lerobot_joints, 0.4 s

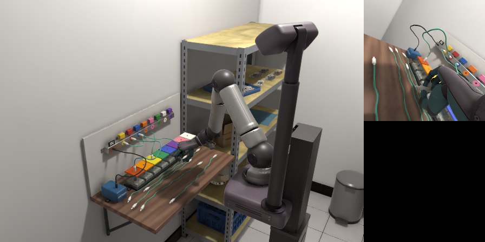R joints 18 42 -15 115 -85 -63 25, 503 -55 964, 28 22 -93, 64 69 35, 1, tips 17 34 106, 20 55 108, 7 45 62, -10 43 56, -22 42 50. Torso joints 760. Base. Camera -328 1153 1854, 51 -76 -41, -83 -56 0
{"j1.pos": 17.7, "j2.pos": 42.4, "j3.pos": -15.1, "j4.pos": 114.7, "j5.pos": -85.4, "j6.pos": -63.3, "j7.pos": 25.4, "grip.pos": 1, "thumb_x.pos": 17.2, "thumb_y.pos": 34.2, "thumb_z.pos": 106.4, "index_x.pos": 19.8, "index_y.pos": 55.0, "index_z.pos": 108.4, "middle_x.pos": 6.6, "middle_y.pos": 45.3, "middle_z.pos": 62.4, "ring_x.pos": -9.7, "ring_y.pos": 42.6, "ring_z.pos": 55.5, "little_x.pos": -22.2, "little_y.pos": 42.3, "little_z.pos": 50.3, "t1.pos": 760.2, "forward.pos": 0.0, "left.pos": 0.0, "turn_left.pos": 0.0}

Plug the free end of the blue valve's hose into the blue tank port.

{"j1.pos": 21.4, "j2.pos": 42.9, "j3.pos": -15.5, "j4.pos": 109.7, "j5.pos": -85.8, "j6.pos": -69.3, "j7.pos": 7.0, "grip.pos": 0, "thumb_x.pos": 18.1, "thumb_y.pos": 42.4, "thumb_z.pos": 102.2, "index_x.pos": 20.2, "index_y.pos": 45.5, "index_z.pos": 102.9, "middle_x.pos": 6.6, "middle_y.pos": 45.0, "middle_z.pos": 62.6, "ring_x.pos": -9.8, "ring_y.pos": 42.4, "ring_z.pos": 55.7, "little_x.pos": -21.9, "little_y.pos": 42.3, "little_z.pos": 50.3, "t1.pos": 760.2, "forward.pos": 0.0, "left.pos": 0.0, "turn_left.pos": 0.0}
